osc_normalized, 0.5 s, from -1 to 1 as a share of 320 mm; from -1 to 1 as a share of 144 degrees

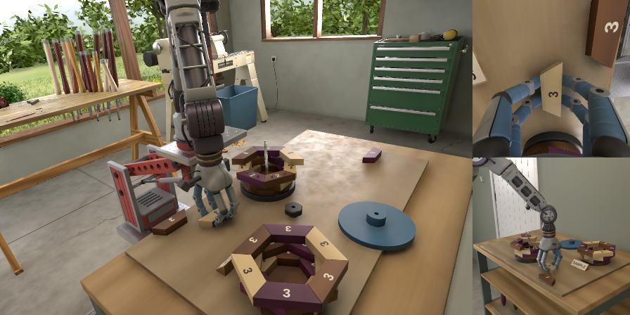R 723 -327 30, -1 1 -100, -100 8 1, 27, tips 18 -21 146, 18 22 146, -18 22 146, -18 -21 146. Base. Camera 1175 -736 472, -61 67 -43, 76 64 -8

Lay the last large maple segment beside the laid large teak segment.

[-0.025, 0.117, 0.159, 0.000, 0.000, 0.140, 0.81, 0.000, -0.010, 0.002, 0.000, 0.010, 0.006, 0.000, 0.010, 0.003, 0.000, -0.012, 0.003, 0.000, 0.000, 0.000]
